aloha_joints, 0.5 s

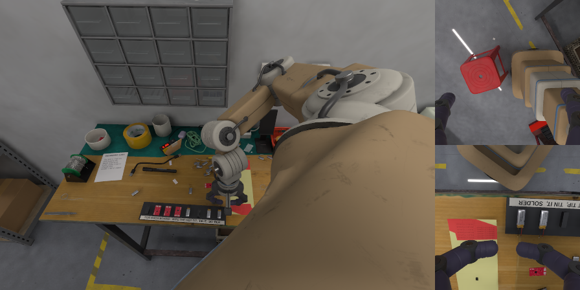R joints 54 54 -96 128 -72 -39 127, 191 -301 63, 0 1 -100, 85 52 0, 19, tips 0 -19 130, 0 17 131. L joints 134 46 -116 137 -73 25 -92, 279 284 339, 0 0 -100, 0 -100 0, 126, tips 0 75 146, 0 -74 147. Torso joints 573. Base. Head -55 50. Camera 60 -64 688, 37 -53 -77, -82 -57 0
[2.341, 0.797, -2.025, 2.393, -1.273, 0.433, -1.601, 1.00, 0.000, 0.075, 0.146, 0.000, -0.074, 0.147, 0.938, 0.948, -1.678, 2.231, -1.256, -0.675, 2.209, 0.15, 0.000, -0.019, 0.130, 0.000, 0.017, 0.131, 0.573, 0.000, 0.000, 0.000, -0.960, 0.873]

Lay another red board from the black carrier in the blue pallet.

[2.339, 0.799, -2.025, 2.397, -1.272, 0.430, -1.598, 1.00, 0.000, 0.075, 0.146, 0.000, -0.074, 0.147, 1.191, 0.569, -1.805, 1.852, -1.218, -0.434, 2.270, 0.15, 0.000, -0.018, 0.130, 0.000, 0.017, 0.131, 0.574, 0.000, 0.000, 0.000, -0.959, 0.873]
